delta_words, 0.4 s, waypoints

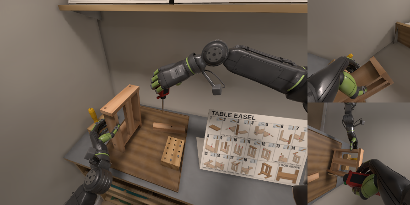R 38 265 437, -23 73 64, -91 8 -41, 36, tips 12 20 124, 23 70 125, 3 72 125, -15 71 122, -29 69 110. L -189 411 377, 40 -1 91, 91 1 -40, 53, tips 15 -12 124, 22 -80 125, 4 -81 125, -11 -81 122, -27 -76 109. Base. Head -13 38. Camera 637, 0 61 79, 100 0 0

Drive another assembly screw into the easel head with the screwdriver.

R right 97 down 113 near 66 tipnear 2 ccw 16 tipright 1 close 15t501541484i498479493m500488497r501494498l500499500 L right 1 tipaway 0 close 15t504447480i499531491m500518496r501508499l500500500 B500500500
